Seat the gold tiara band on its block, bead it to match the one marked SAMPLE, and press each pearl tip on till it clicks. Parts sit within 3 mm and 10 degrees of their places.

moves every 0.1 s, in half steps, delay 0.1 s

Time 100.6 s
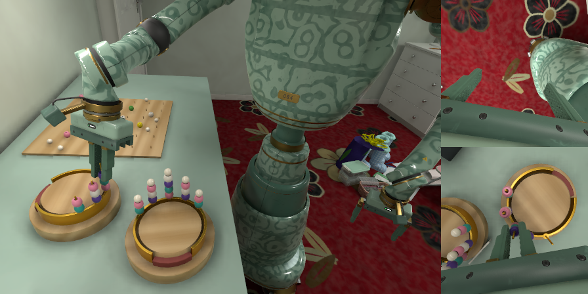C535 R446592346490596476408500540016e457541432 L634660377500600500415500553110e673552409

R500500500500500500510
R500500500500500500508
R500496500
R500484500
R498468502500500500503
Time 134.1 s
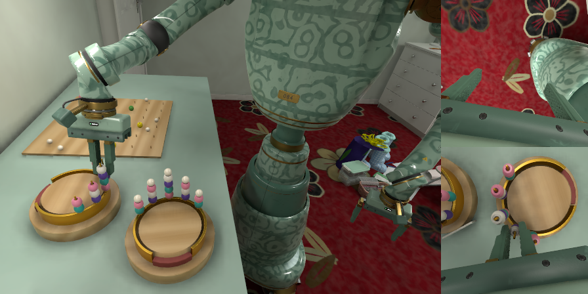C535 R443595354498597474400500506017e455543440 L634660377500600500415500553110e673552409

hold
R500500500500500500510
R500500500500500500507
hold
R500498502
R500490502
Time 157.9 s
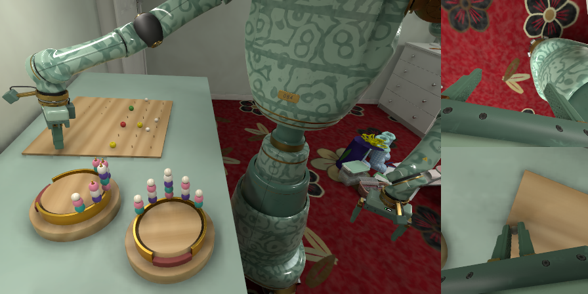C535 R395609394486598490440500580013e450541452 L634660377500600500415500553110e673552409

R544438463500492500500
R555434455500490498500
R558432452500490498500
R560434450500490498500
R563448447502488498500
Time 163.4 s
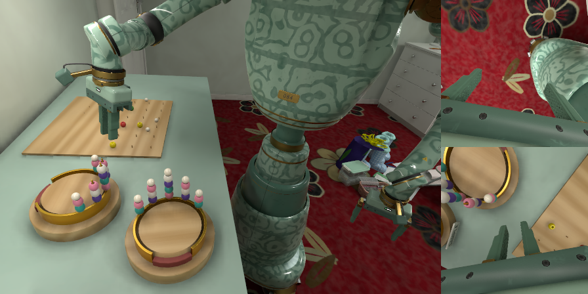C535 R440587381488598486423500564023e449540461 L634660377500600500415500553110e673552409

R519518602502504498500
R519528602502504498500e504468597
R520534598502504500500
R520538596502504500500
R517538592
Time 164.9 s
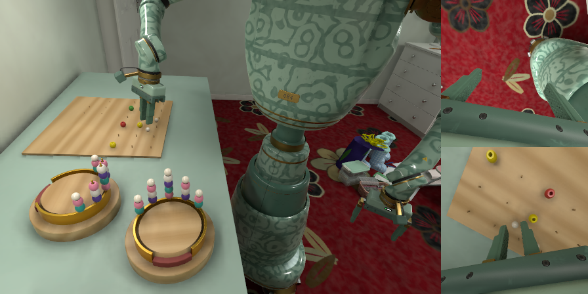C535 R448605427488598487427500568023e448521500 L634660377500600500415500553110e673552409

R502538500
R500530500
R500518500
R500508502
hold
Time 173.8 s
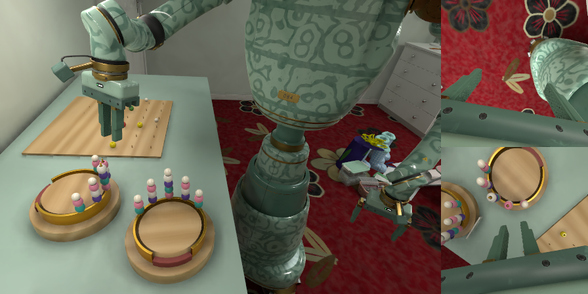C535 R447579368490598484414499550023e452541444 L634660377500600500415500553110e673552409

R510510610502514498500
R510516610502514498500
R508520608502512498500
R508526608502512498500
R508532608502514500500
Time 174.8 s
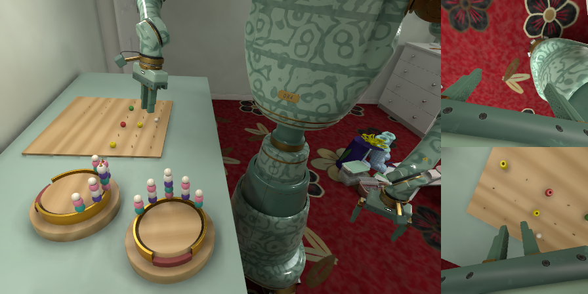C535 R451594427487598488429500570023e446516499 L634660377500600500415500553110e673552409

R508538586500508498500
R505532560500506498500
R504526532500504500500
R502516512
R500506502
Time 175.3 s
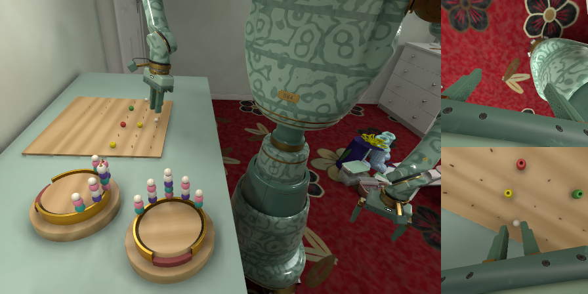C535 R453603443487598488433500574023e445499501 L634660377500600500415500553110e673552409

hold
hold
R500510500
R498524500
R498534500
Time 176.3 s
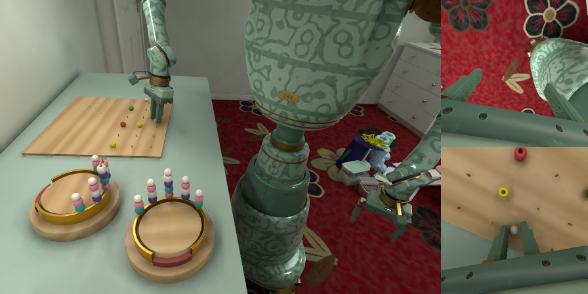C535 R452613443487599489433500574023e447511503 L634660377500600500415500553110e673552409

hold
R500500500500500500477
hold
hold
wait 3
R502486500
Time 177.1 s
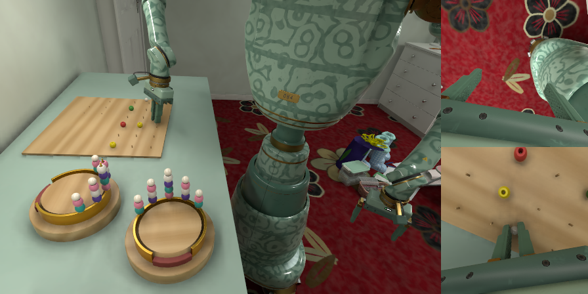C535 R452613443487599489433500574013e447511503 L634660377500600500415500553110e673552409

R501472496
R498460478500496500500
R494454456500492500500
R492448434500488500500
R491446420500484500500
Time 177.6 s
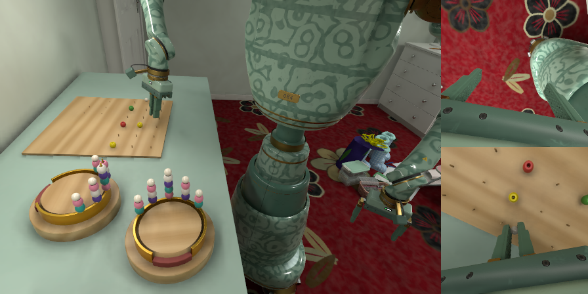C535 R452605438487599488431500573013e446508502 L634660377500600500415500553110e673552409

R492446416500482500500
R490446416500484500500
R490446414500484500500
R490446414500482500500
R490448414500482500500
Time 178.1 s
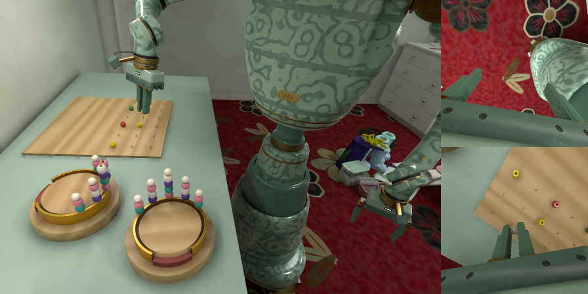C535 R449589416489599487421500561013e446523494 L634660377500600500415500553110e673552409

R492452412498484500500
R491472406498482500500
R488492403500480500500
R489500400500482500500e514540402
R489502400498482500500
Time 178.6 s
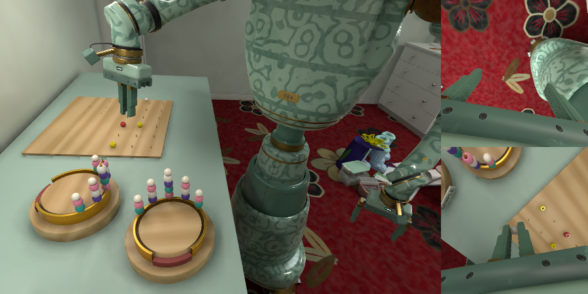C535 R447580390493599485411500545013e446536470 L634660377500600500415500553110e673552409

R490504402498480502500
R488504405498480502500
R489504410498482500500
R492504422498486500500
R494510448498490502500
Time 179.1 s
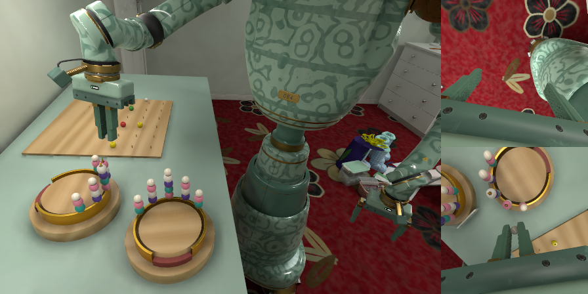C535 R444580363496599484404501528013e452540443 L634660377500600500415500553110e673552409

R495514472
R496512491
R498504498498500500500
hold
hold
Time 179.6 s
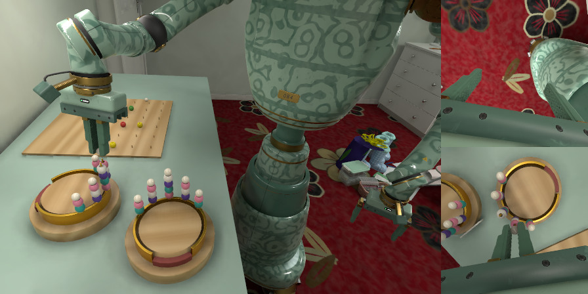C535 R443582355496599483403500523013e455539435 L634660377500600500415500553110e673552409

hold
hold
hold
R500502500
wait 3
R500506502
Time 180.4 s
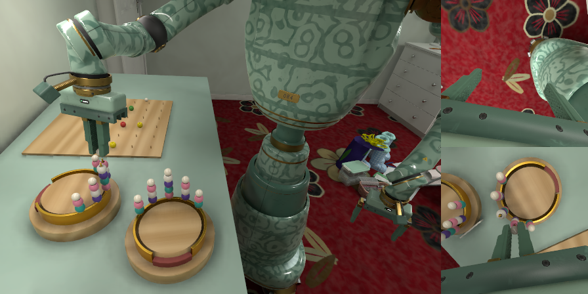C535 R443583355496598483403500523013e455540435 L634660377500600500415500553110e673552409

R500512502
R500512502
R500510500
R500508500
R500508500
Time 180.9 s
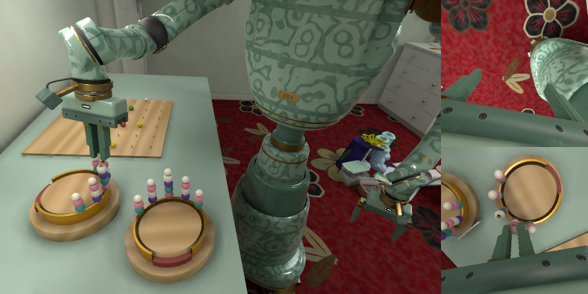C535 R443586355496598483403500523013e455541436 L634660377500600500415500553110e673552409

R500508502
R500510502
R500512500
R500514500
R500516500
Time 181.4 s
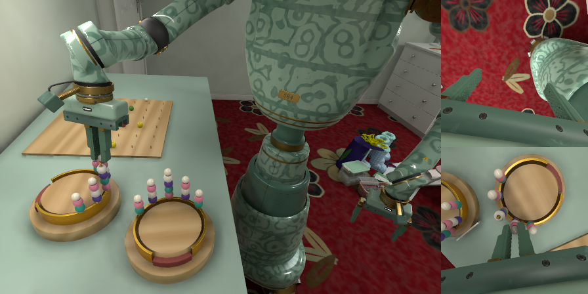C535 R443587355496598483403500523013e456541436 L634660377500600500415500553110e673552409

R500518500
hold
hold
R500506502
R500502502
R500498500
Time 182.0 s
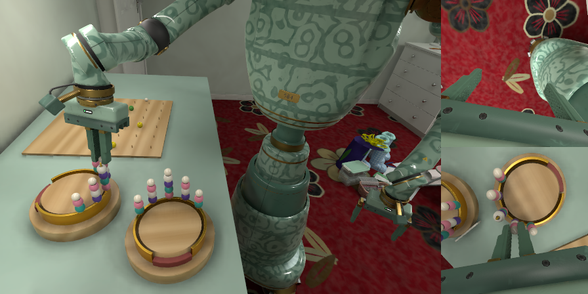C535 R443588355496598483403500523013e456542436 L634660377500600500415500553110e673552409

R500496500
hold
hold
hold
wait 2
R500496502
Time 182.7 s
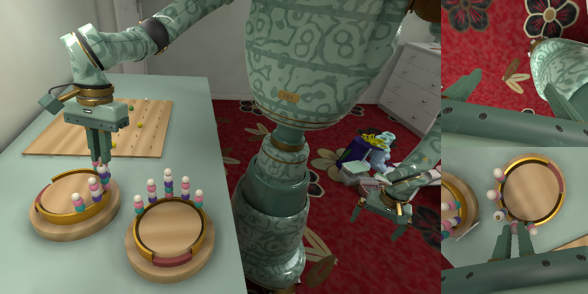C535 R443588355496598483403500523013e456541436 L634660377500600500415500553110e673552409

hold
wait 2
R500500500
R498502502
R498502502
R498500500500500500510
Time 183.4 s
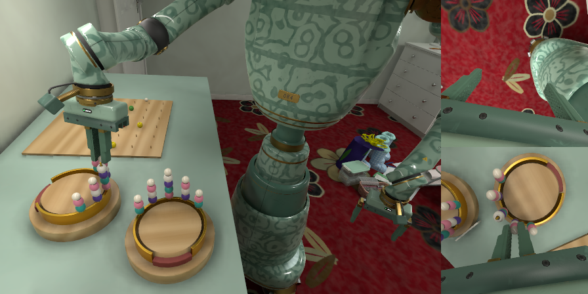C535 R443588355496598483403500523013e456541436 L634660377500600500415500553110e673552409

R500500500500500500507
R500498502
R501486504
R500476512500504500500
R496478545500516500500
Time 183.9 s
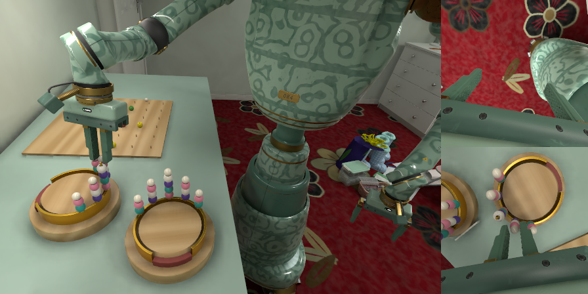C535 R443587356496598483403500523020e455541436 L634660377500600500415500553110e673552409

R495488580500526500500
R492496599500532500500e477504594
R493498605502536500500e480498597
R494498607502536500500e480486601
R494498607502536500503e483474603
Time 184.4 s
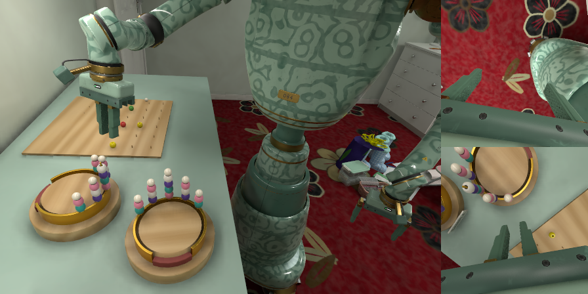C535 R441583376491598484411500546020e449541457 L634660377500600500415500553110e673552409

R494498609502536498500e487464602
R492498609502536498500
R492500609502536500500
R492500609500536500500
R494504609500536500500
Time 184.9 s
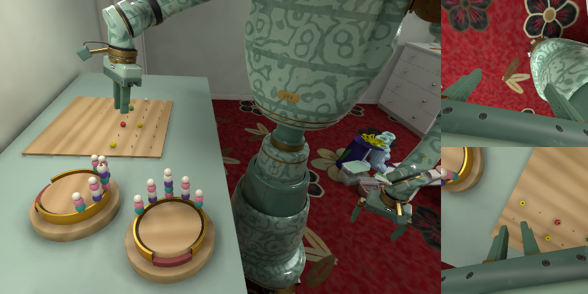C535 R439583406487598488432500573023e446529485 L634660377500600500415500553110e673552409

R494510607502536500500
R493518603502534500500
R492524601500534500500
R495526603500532498500
R493526605500532498500
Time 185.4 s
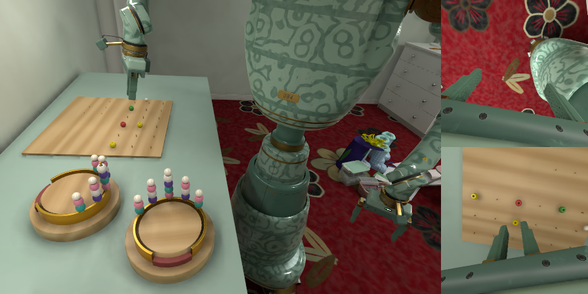C535 R437587435483598493461500592023e445494500 L634660377500600500415500553110e673552409

R493526603500534500500
R495528603500534500500
R495530603500534500500
R495530603502534500500
R496528596502532500500
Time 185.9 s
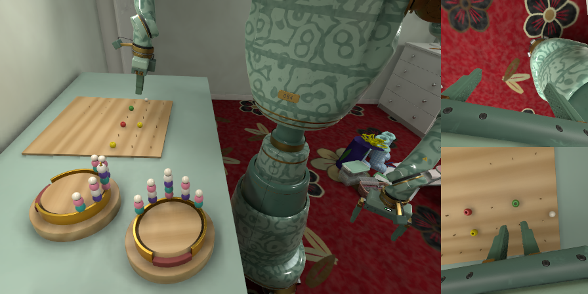C535 R435595464483598498492501600023e447478500 L634660377500600500415500553110e673552409

R496526588500528500500
R499526559500518500500
R499524529500510500500
R500514510
hold
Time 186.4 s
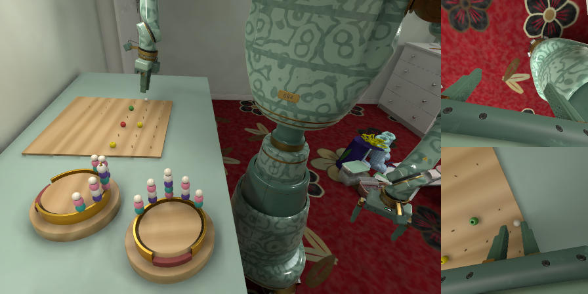C535 R434603483483599502514501599023e449480503 L634660377500600500415500553110e673552409

hold
hold
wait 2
R500500498
hold
hold
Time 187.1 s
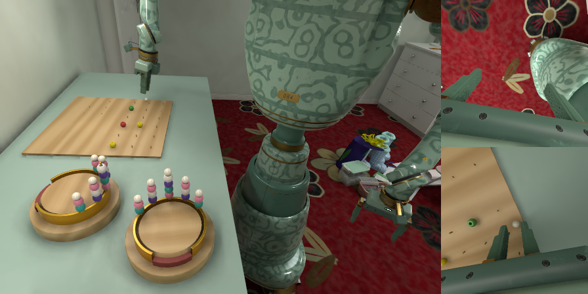C535 R434604483483599502514500599023e449480504 L634660377500600500415500553110e673552409

hold
R502512500
R502524502
R500534502
R500538502
R500530500
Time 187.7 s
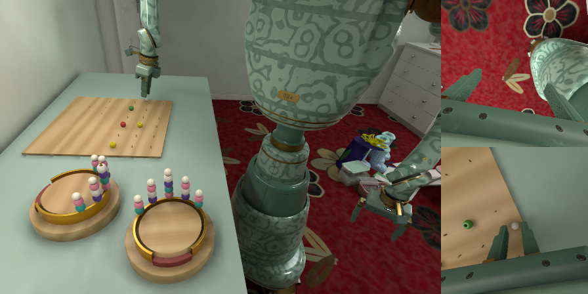C535 R434608483483599502514500599023e448485504 L634660377500600500415500553110e673552409

R500516500
R500508500
hold
hold
R500498500502500500477
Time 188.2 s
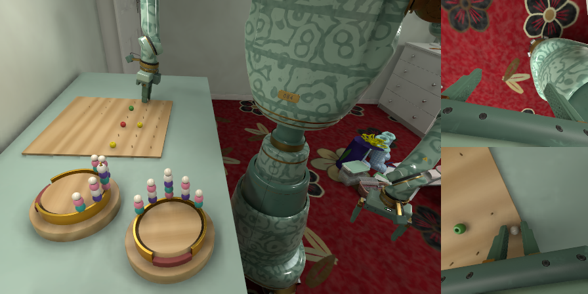C535 R434613483483599502514500599023e447490504 L634660377500600500415500553110e673552409

hold
hold
hold
hold
hold
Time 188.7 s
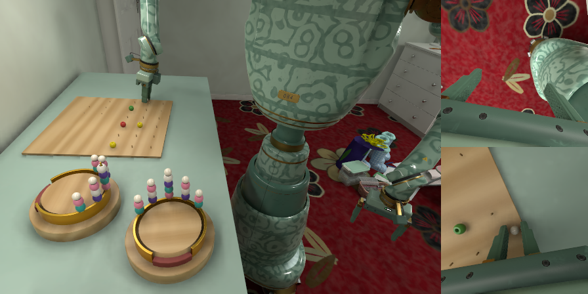C535 R434613483483599503514500599023e447490504 L634660377500600500415500553110e673552409

hold
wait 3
R502484498
R500470492
R502460469500492500500
R505456442500484500500
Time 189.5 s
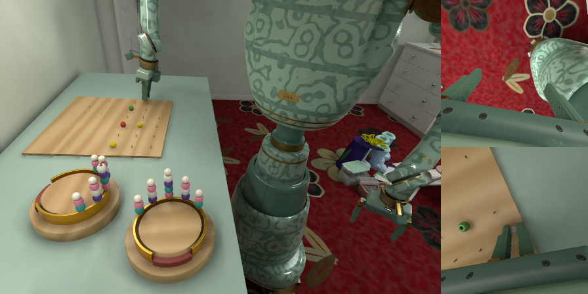C535 R434610482483598503514500599013e447487504 L634660377500600500415500553110e673552409

R505454420500478500500
R507454407500474500500
R508454403500474500500
R508452403498474498500
R508452401498472498500
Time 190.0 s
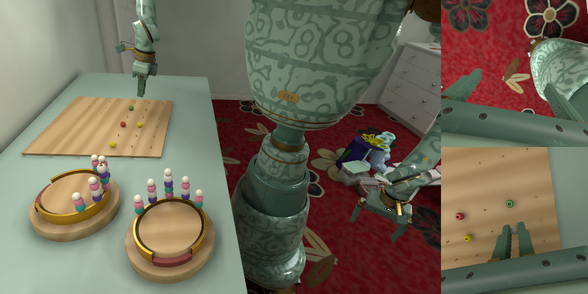C535 R436597461482598499493499600013e447483502 L634660377500600500415500553110e673552409

R508452399500472500500
R508454401500474500500
R508454401500474498500
R508454401500472500500
R506458401500474500500
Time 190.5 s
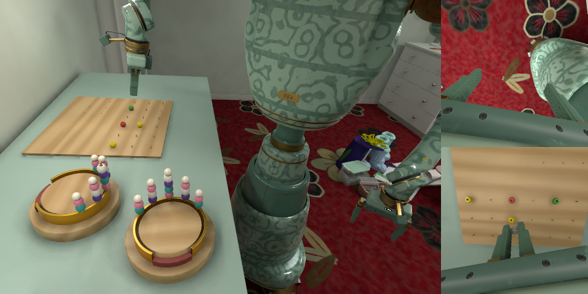C535 R438583433484599495467500594013e445497501 L634660377500600500415500553110e673552409

R507470397500474500500
R508482393498472500500
R508494391498470502500
R510500388500470502500
R511502386500470500500
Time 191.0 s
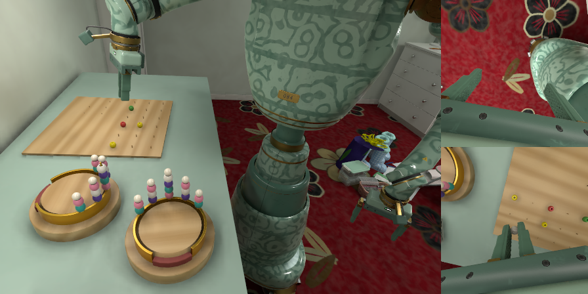C535 R441576405486599490443500582013e444529482 L634660377500600500415500553110e673552409

R510502390498470500500
R510502392498470502500
R510504390498470502500
R510504388498470500500
R510504390498472500500
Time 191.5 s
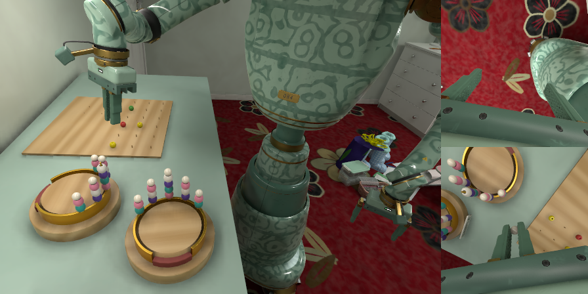C535 R444576374490599487421500562013e449539452 L634660377500600500415500553110e673552409

R508502399498474502500
R508504413498476502500
R505508438498482502500
R502514465498490502500
R499510486
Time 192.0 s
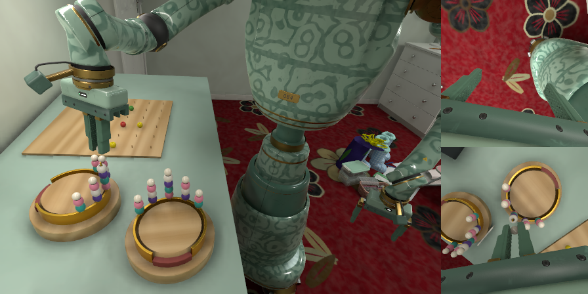C535 R446577349493599485409500541013e457537428 L634660377500600500415500553110e673552409

R497504496498500500500
hold
hold
R500500502
hold
R500504502
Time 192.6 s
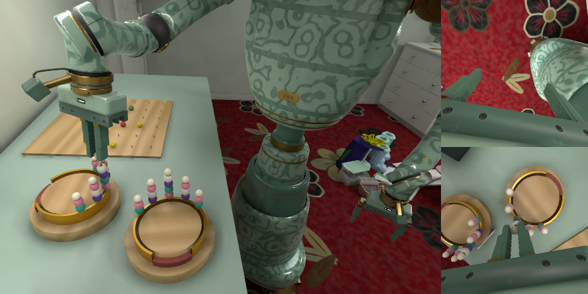C535 R446578347493598484408500539013e458537426 L634660377500600500415500553110e673552409

R499510504
R499514504
R498512502
R500510502
R500510502
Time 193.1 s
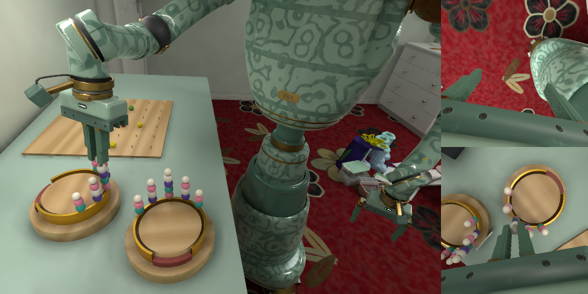C535 R446581347493598484408500540013e459538427 L634660377500600500415500553110e673552409

R500508500
R500510502
R500512502
R500514500
R500516500
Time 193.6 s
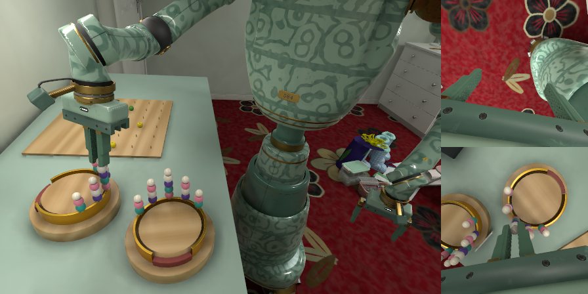C535 R446583347493598483408500539013e459539428 L634660377500600500415500553110e673552409

R500518502
R500514502
R500512502
R500510500
R500506500
R500502502
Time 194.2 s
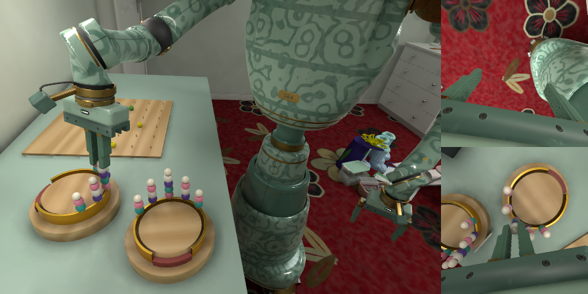C535 R446584347493598484408500539013e459540428 L634660377500600500415500553110e673552409

R500498502
hold
R500496500
hold
R500498500
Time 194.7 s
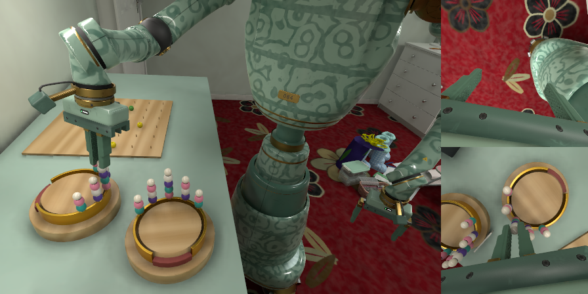C535 R446584347493598484408500539013e459539428 L634660377500600500415500553110e673552409

hold
hold
hold
R500498502
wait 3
R500500500
R500502500
hold
R500500502500500500510
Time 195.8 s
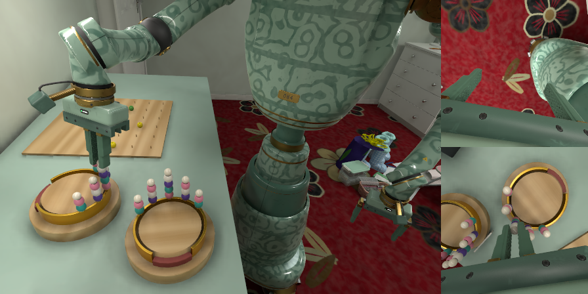C535 R446584347493598484408500539013e459539428 L634660377500600500415500553110e673552409

R500500502500500500507
hold
R500500500
R500498500
R500488500
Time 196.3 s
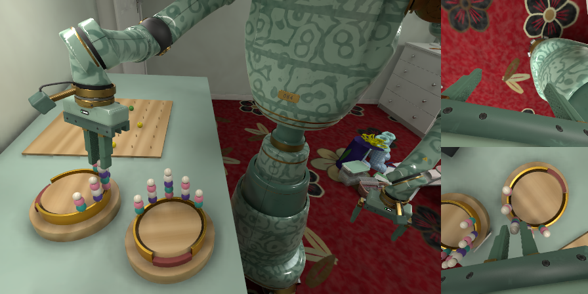C535 R446584348493598484408500539020e459540428 L634660377500600500415500553110e673552409

R500478502500500500540
R506462509
R512452520
R526462542
R538476564e480512555
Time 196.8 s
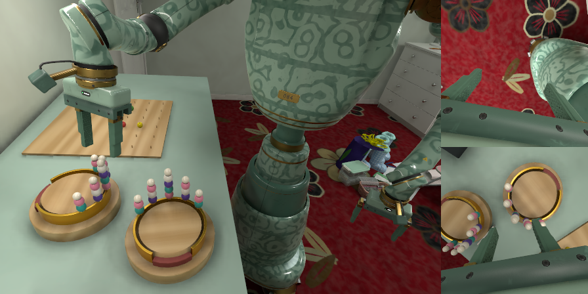C535 R448575351493598484408500540060e457538429 L634660377500600500415500553110e673552409

R542486570
R536490560
R527494544
R517496525
R508498513
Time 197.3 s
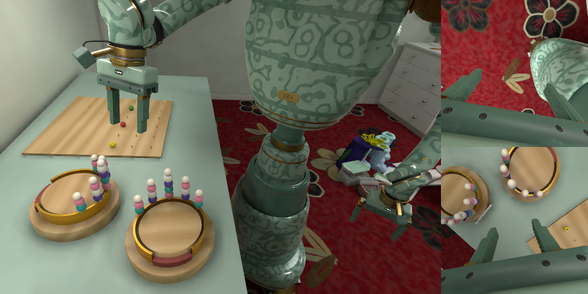C535 R457572366493598483408500540060e451539443 L634660377500600500415500553110e673552409

hold
hold
hold
hold
hold
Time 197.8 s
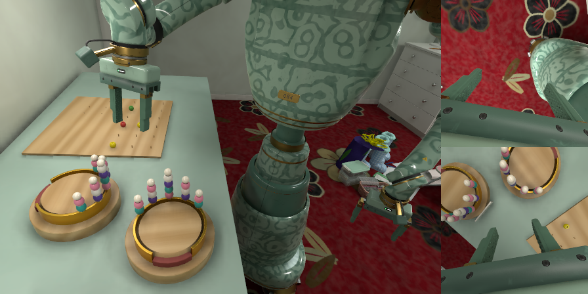C535 R457572367493598484408500539060e451539444 L634660377500600500415500553110e673552409

hold
hold
hold
hold
